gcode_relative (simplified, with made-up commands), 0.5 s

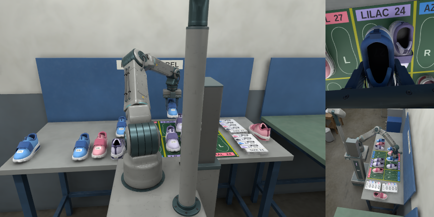R -122 -570 145, 1 0 -100, -100 0 -1, 51. Base. Camera 48 647 585, -9 -94 -34, -100 9 1

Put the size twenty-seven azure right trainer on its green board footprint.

G91 G1 X-128.2 Y-3.9 Z-9.2 A-0.2 B0.1 C0.6 S38.4
